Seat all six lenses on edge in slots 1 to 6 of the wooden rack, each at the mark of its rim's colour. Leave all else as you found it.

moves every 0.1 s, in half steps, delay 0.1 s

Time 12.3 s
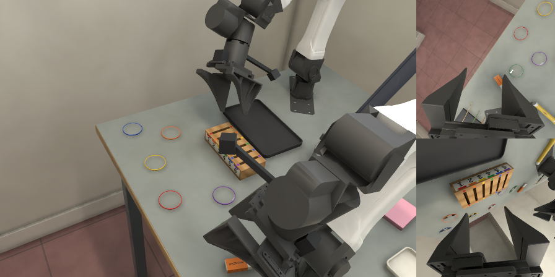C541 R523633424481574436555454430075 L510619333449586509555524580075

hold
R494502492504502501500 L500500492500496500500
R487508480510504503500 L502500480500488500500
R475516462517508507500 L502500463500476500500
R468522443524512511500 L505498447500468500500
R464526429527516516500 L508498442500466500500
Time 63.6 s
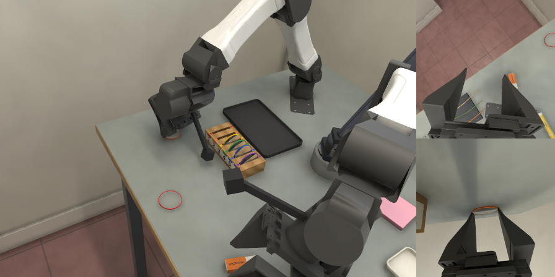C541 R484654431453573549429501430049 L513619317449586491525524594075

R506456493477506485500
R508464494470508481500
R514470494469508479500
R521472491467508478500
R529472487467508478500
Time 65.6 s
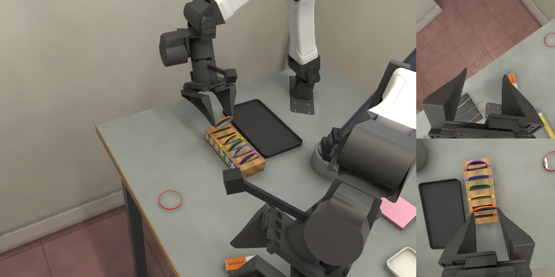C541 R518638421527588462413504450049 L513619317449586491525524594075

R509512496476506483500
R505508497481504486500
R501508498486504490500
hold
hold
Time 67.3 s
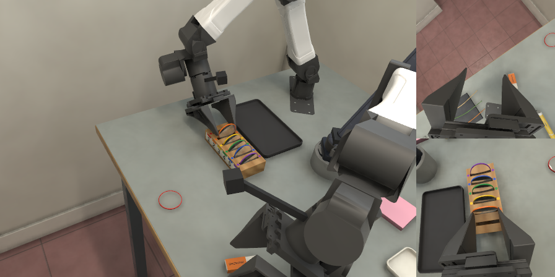C541 R519645421537573443412508453049 L513619317449586491525524594075

hold
hold
hold
R498504499499500502510
R498504499499500502509
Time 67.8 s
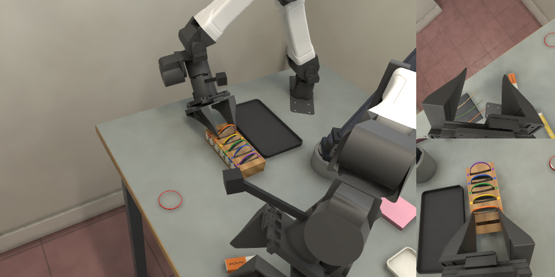C541 R520645421537573443412508453049 L513619317449586491525524594075

hold
hold
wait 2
R500476500
R502452499
R495442496504492509500
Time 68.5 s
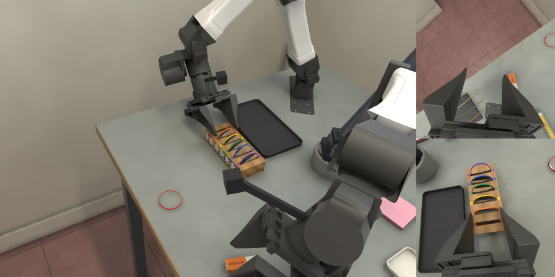C541 R520643421538573443412508453058 L513619317449586491525524594075

R488448490509484519517
R483460485513476527500
R482472482515474527500
R478484483517474528500
R478494483517474528500
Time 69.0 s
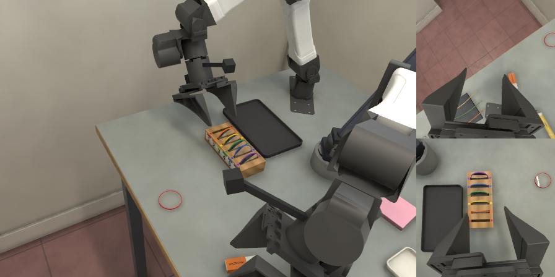C541 R516633418531584455420498440075 L513619317449586491525524594075

R478500481517474528500
R477500479517474528500
R473502478517474528500
R472506475517474528500
R470512475517474528500
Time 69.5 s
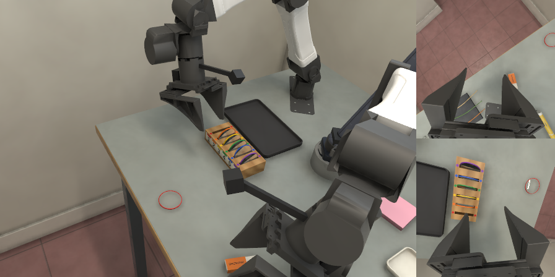C541 R510633412516595473436489424075 L513619317449586491525524594075

R470514473517474530500
R470516473517476530500
R469514470517476530500
R466514465515476529500
R465514461514476531500
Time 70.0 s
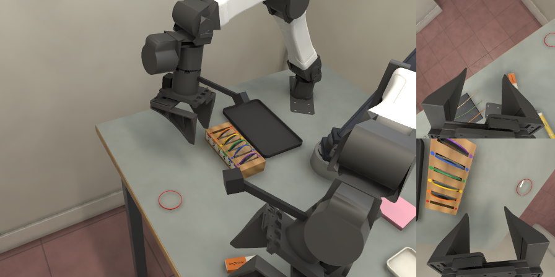C541 R502636406496599487457486411075 L513619317449586491525524594075

R466516459515478533500
R466516457515478533500
R466516453514480533500
R467516449513480535500
R469518448515480535500
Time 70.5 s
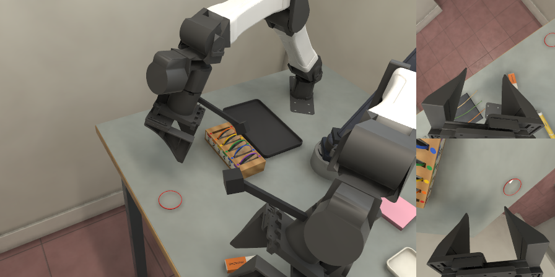C541 R494639395470595495477488403075 L513619317449586491525524594075

R470520444515480535500
R477528443513482535500
R481536443513484535500
R488536447512488532500
R490536454511490528500
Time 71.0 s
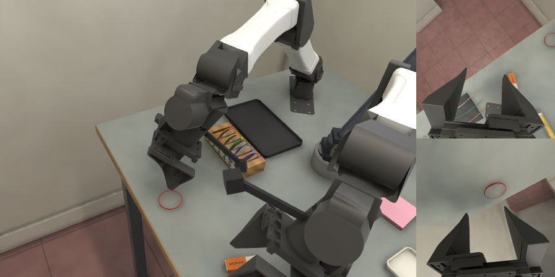C541 R488645382443582498494494400075 L513619317449586491525524594075

R494534469509492519500
R497534480507494512500
R501526490
hold
hold
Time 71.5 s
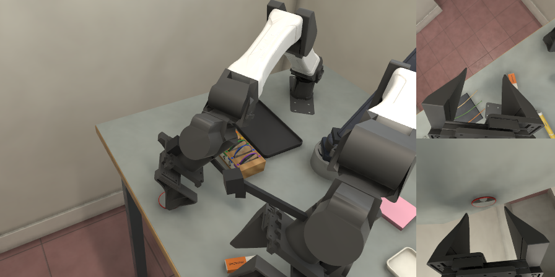C541 R487651376433574499500498400075 L513619317449586491525524594075

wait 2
R502520499
R502532499504498501500
R504532501
R501524502
hold
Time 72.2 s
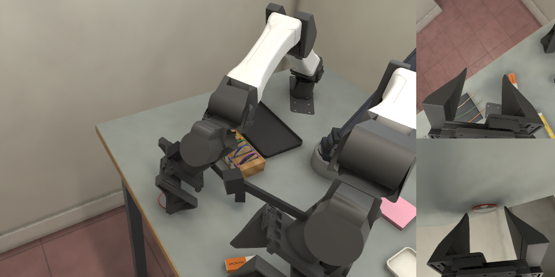C541 R488654375433574499500499400075 L513619317449586491525524594075

R502510499502500501500
hold
R501510502502500499491
R501512502
hold
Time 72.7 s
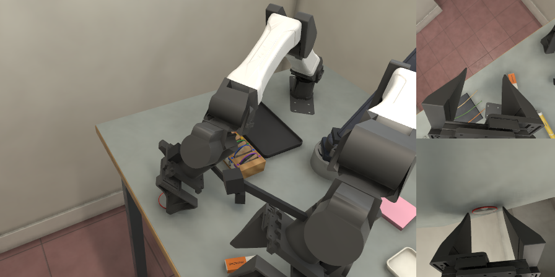C541 R487655376433574499500499400066 L513619317449586491525524594075

hold
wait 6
R502514501502500499480
hold
hold
R503512505504500499493
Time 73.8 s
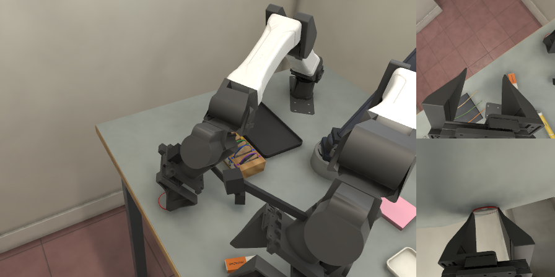C541 R487655375433574499500498400049 L513619317449586491525524594075

hold
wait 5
R503488503502500499504
R502464509503500497500
R497452526499504487500
R490448549494508477500
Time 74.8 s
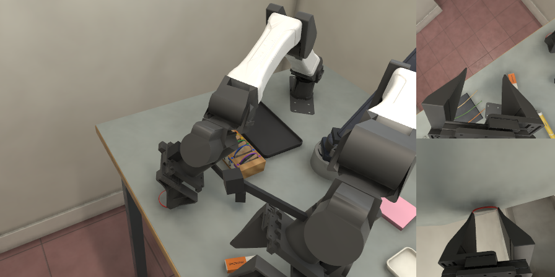C541 R487652376433574500499500400049 L513619317449586491525524594075

R482450570488514470500
R484456577486516469500
R493466575485518467500
R504474568485518467500
R511478563485518467500
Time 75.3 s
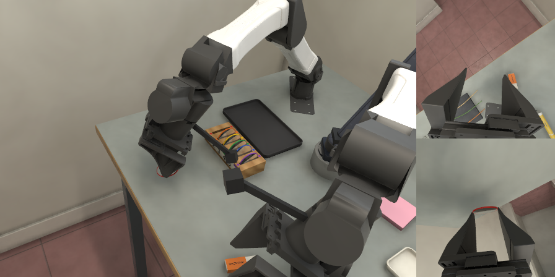C541 R485645392454589501488495401049 L513619317449586491525524594075

R517476559484520468500
R520478555484520468500
R522480554486522469500
R525482551486522469500
R530482548484524468500
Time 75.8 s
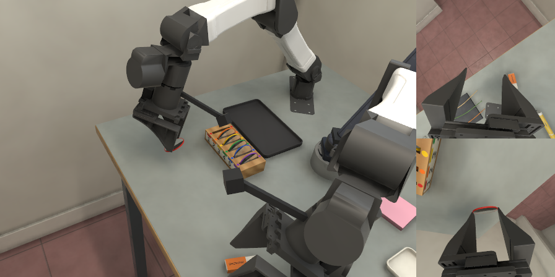C541 R489641407481598495470490405049 L513619317449586491525524594075

R532482542484524468500
R533480538484524468500
R537480531483524470500
R540482528483524470500
R540484522483526472500
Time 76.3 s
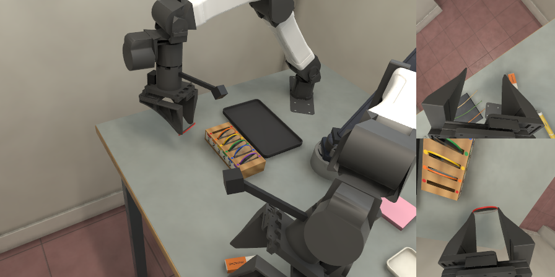C541 R496639417506599485449490415049 L513619317449586491525524594075

R539486517483526472500
R539488517483526472500
R537488515483526472500
R537490515483528472500
R536494512482528474500
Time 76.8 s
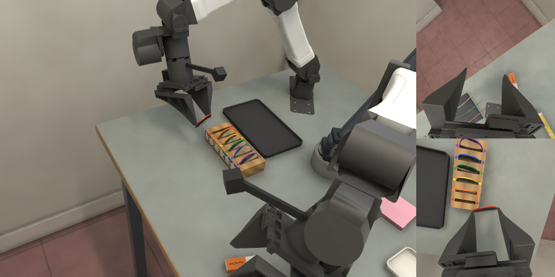C541 R506637422525592469430495429049 L513619317449586491525524594075

R537500510482528474500
R535506508482528474500
R528506504483524479500
R522504502487522482500
R514502502489516487500
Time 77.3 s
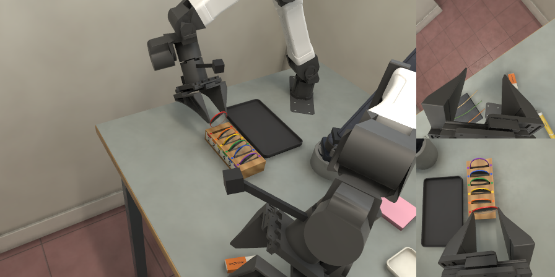C541 R514638425536579451416504446049 L513619317449586491525524594075

R510502501492512491500
hold
hold
hold
hold
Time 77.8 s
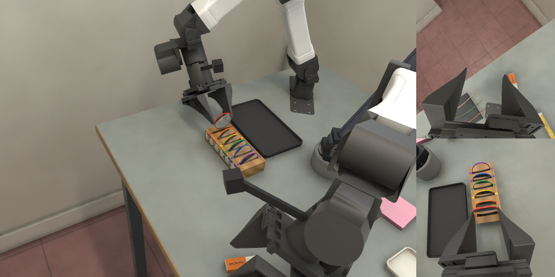C541 R517639425537574444412508453049 L513619317449586491525524594075

hold
R497502503496502499500
R496510505496504499500
R496518505
R499520502
R502522501
R501524502
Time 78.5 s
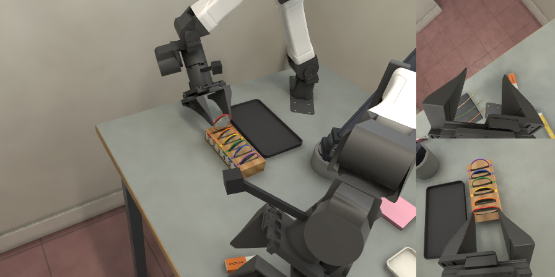C541 R517642426536574443412508454049 L513619317449586491525524594075

R499522502
R500516500
hold
hold
hold
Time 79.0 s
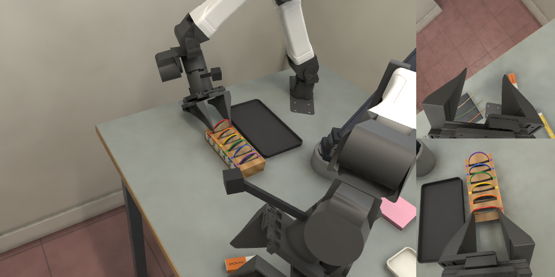C541 R517645426537573443412508454049 L513619317449586491525524594075

R498504501498500499510
R498504501498500499509
R498504501500500500500
hold
hold
R499504502
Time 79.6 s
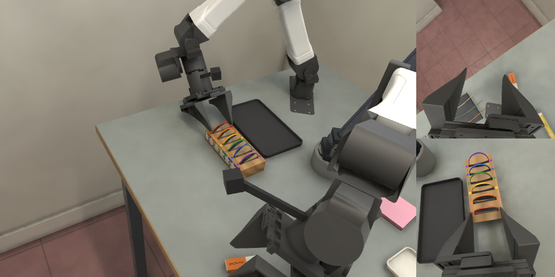C541 R517645426537573442412508454058 L513619317449586491525524594075

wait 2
R499484502
R503460503500500500517
R507438510
R520424518
R535426529
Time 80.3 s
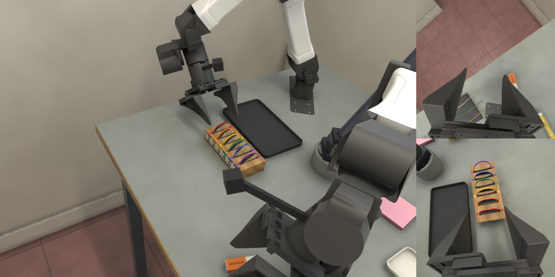C541 R518638427537572442412509454075 L513619317449586491525524594075

R546434536
R548448536
R541462530
R528476520
hold
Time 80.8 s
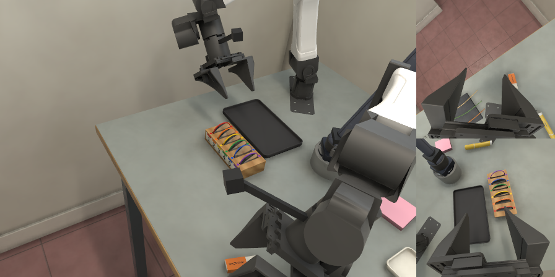C541 R528625435537573442411508454075 L513619317449586491525524594075

hold
hold
hold
hold
hold
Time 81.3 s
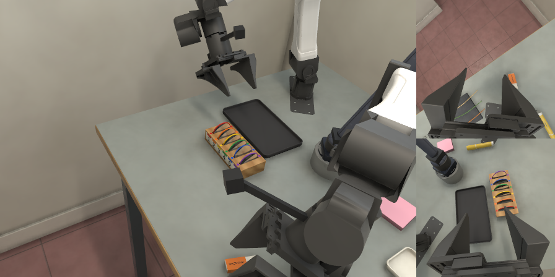C541 R528624435537573442411508454075 L513619317449586491525524594075

hold
hold
hold
